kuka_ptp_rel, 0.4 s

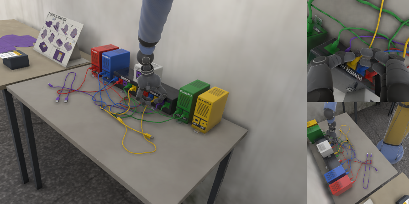R joints 62 81 -99 87 -45 -17 11, 567 -843 46, 14 -23 -96, 13 97 -21, 12, tips 0 -19 158, 15 16 158, -15 16 159. Torso joints 919. Base. Camera -519 -732 673, 86 -9 -50, -4 -99 11

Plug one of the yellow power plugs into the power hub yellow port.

PTP_REL {A1 0.12, A2 0.42, A3 0.16, A4 0.83, A5 -0.34, A6 -0.37, A7 0.25}
GRIP(28.2)
SET_thumb({thumb_x 0.0, thumb_y -0.3, thumb_z 0.3})
SET_index({index_x 0.0, index_y 4.3, index_z 0.9})
SET_middle({middle_x 0.0, middle_y 2.8, middle_z 0.0})
